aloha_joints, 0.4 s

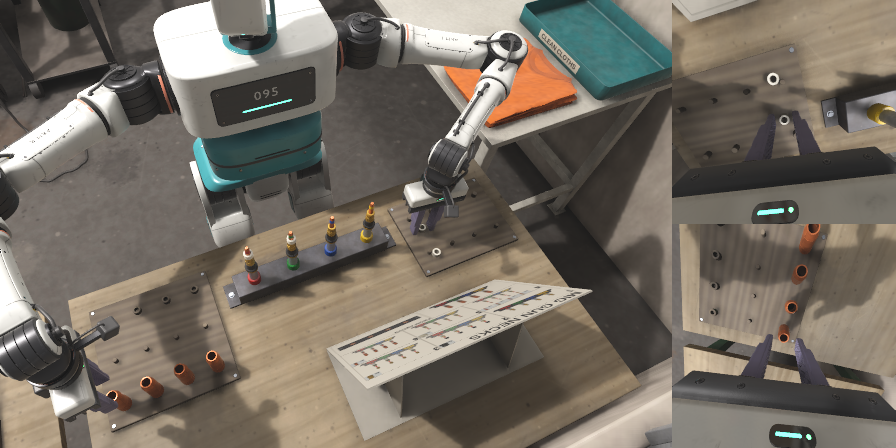R joints 101 58 -99 74 -85 93 -82, 521 -433 106, 0 0 -100, 99 14 0, 42. L joints 84 69 -92 123 84 -85 -130, 370 291 14, 0 0 -100, -8 -100 0, 32. Torso joints 353. Base. Camera 831 -149 991, -47 22 -85, 37 93 3
[1.459, 1.199, -1.605, 2.143, 1.464, -1.477, -2.270, 0.25, 1.766, 1.015, -1.720, 1.291, -1.477, 1.617, -1.437, 0.33, 0.353, 0.000, 0.000, 0.000]

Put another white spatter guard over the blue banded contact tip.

[1.459, 1.198, -1.605, 2.143, 1.464, -1.477, -2.270, 0.00, 1.766, 1.015, -1.720, 1.291, -1.477, 1.617, -1.437, 0.33, 0.353, 0.000, 0.000, 0.000]
